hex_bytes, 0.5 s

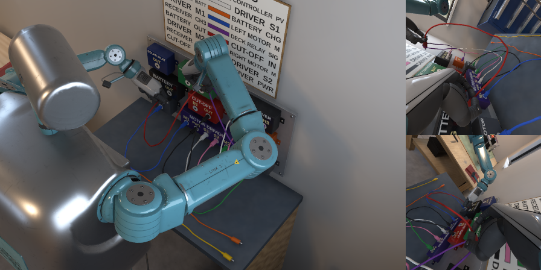R 5 949 1030, 33 94 10, -70 17 70, 0, tips 19 36 106, 19 54 108, 6 45 65. L -138 1137 1167, 33 93 16, -78 17 60, 0, tips 17 -36 106, 19 -53 108, 6 -44 67. Base. Camera 1308, 0 74 67, 100 0 0

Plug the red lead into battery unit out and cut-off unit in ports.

94383975E972AA1DB3FF8800800800800800800800800800800800800800800800FE6800800800800800800800800800800800800
